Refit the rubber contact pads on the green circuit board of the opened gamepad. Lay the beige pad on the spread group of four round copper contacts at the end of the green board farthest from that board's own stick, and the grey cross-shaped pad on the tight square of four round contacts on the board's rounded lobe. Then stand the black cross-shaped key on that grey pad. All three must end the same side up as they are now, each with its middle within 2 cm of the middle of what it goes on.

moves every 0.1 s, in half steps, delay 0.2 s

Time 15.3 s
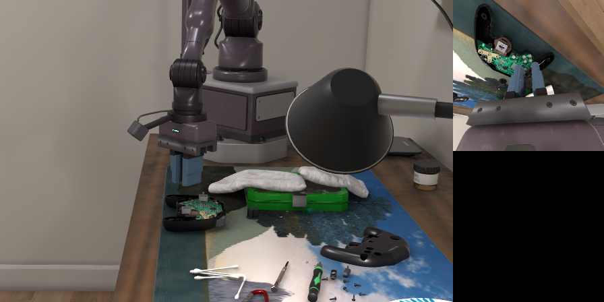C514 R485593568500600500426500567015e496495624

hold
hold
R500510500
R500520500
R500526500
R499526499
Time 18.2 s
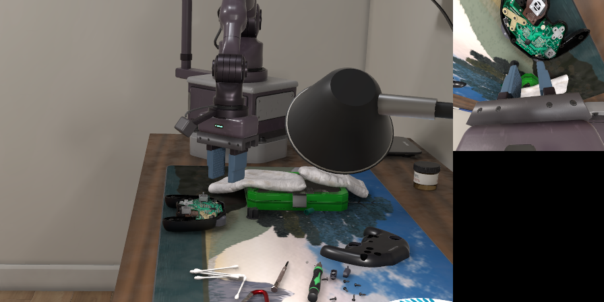C514 R505590567500600500417500555031e505492624

R528526499501494499500
R513522501
R506514500
R503508500
hold
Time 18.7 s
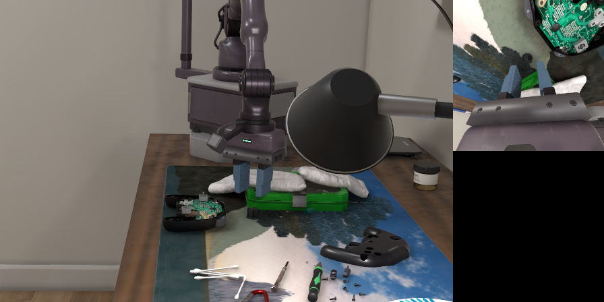C514 R514596567500600500413500549031e511496622

hold
hold
R500510500
R501520499
R501526499500502500500
R500528500
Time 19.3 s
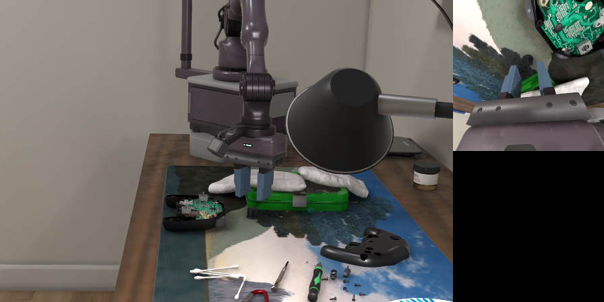C514 R514598567500600500413500549031e511497622

R500524500
R499518499
R499512499
R500508500
hold
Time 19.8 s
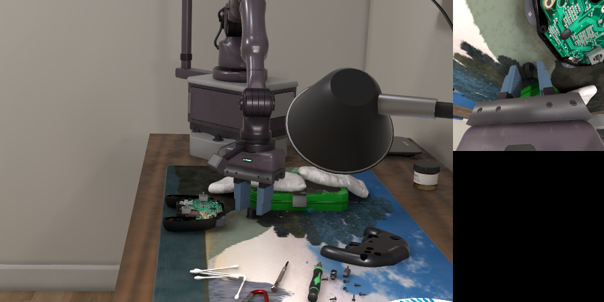C514 R514604566500600500413500550031e511502620

hold
hold
R499500501500500500484
hold
R500500500
hold
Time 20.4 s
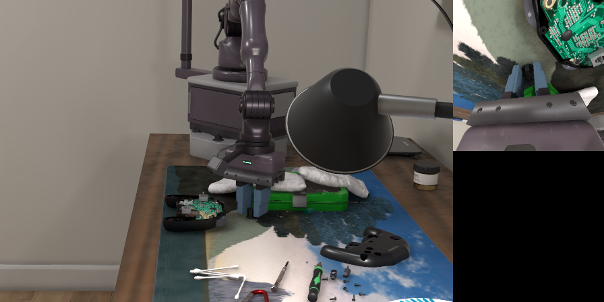C514 R514605567500600500413500550020e511503619

hold
R500500500500500500495
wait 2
R500486500500500500507
R497470500
R489456501500490500500
R475448501500480500500
R458454502500472500500
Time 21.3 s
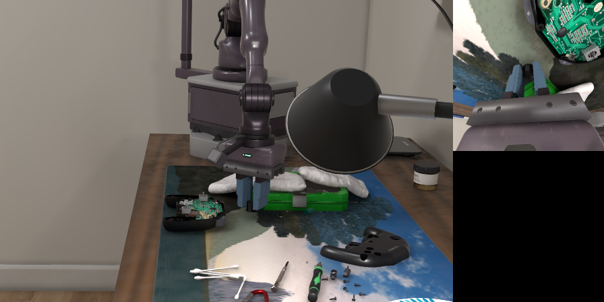C514 R514601567500600500413500549020e511500620

R448464501500466500500
R441476503501464501500
R441484503500464500500
R442492501500468500500
R445496501500470500500
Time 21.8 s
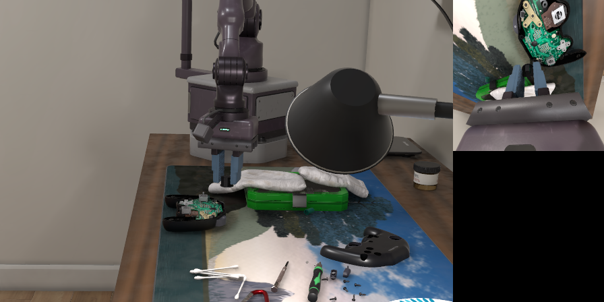C514 R501590567500600500402500521020e503493624

R449500503500474500500
R455504502500480500500
R465508500499488501500
R477510501499494501500
R489508501
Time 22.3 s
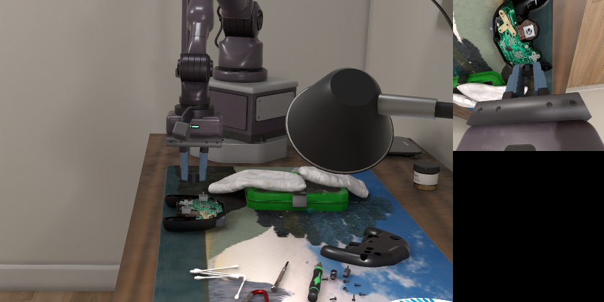C514 R487590568500600500400500497020e492494626

R494506500
hold
hold
hold
R500508500
R500516500501498499500
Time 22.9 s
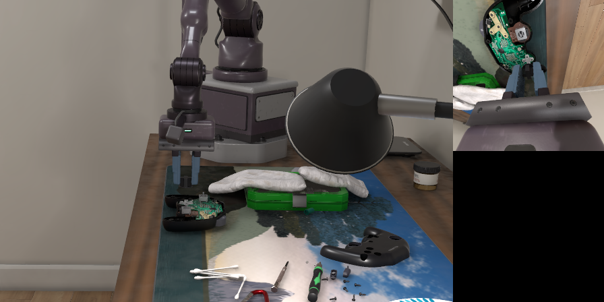C514 R485592568500600500400500496020e491495626

R500522500
R500524500500500500500
R500520500
R500516500
R500510500
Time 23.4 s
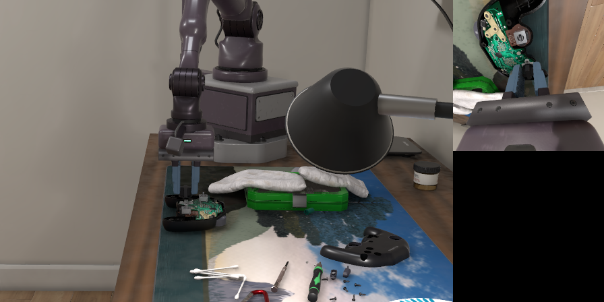C514 R485597568500600500400500495020e490498624

R500506500
hold
hold
hold
R500500500500500500510
hold
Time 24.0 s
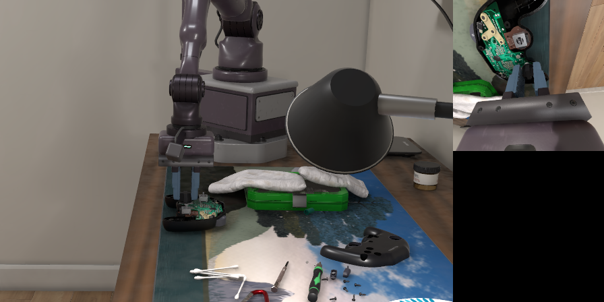C514 R485599568500600500400500495020e490500623

hold
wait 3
R500486500
R500470500
R501450501
R502434504
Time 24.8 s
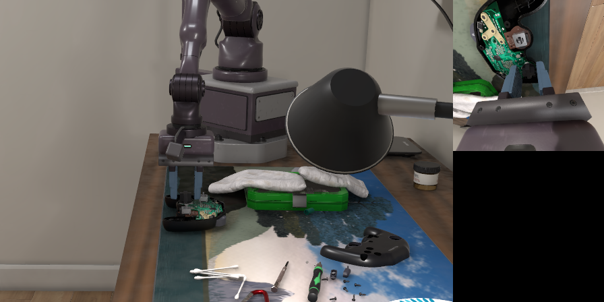C514 R485598568500600500400500495030e490499624

R502418515
R506412527
R509422543e501432550
R511440553
R511460553
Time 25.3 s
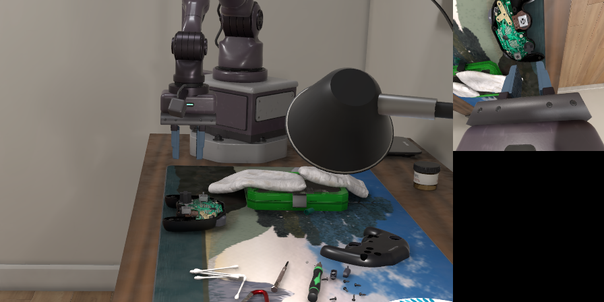C514 R485579571500600500400500495030e491485631

R509474546
R507484534
R504492520
R502498510
hold
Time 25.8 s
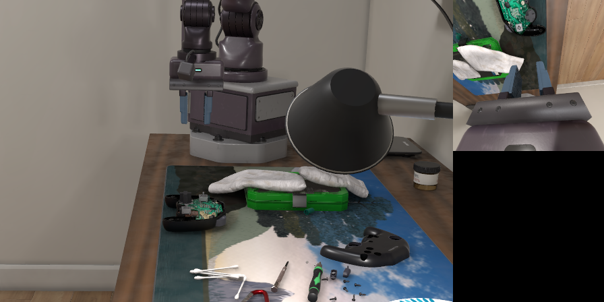C514 R488568584500600500400500495030e493473643

hold
hold
hold
hold
hold
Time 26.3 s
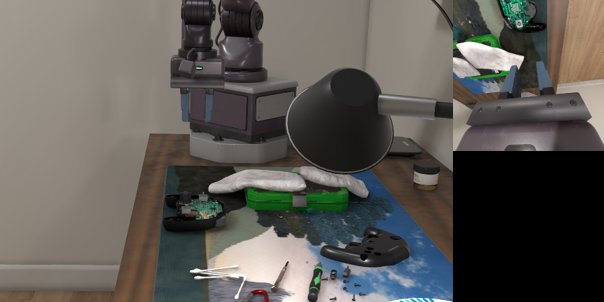C514 R488567585500600500400500495030e493472644

hold
hold
hold
hold
hold
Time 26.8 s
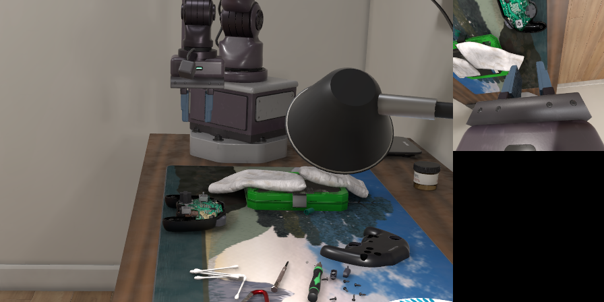C514 R488567585500600500400500495030e493472644

done
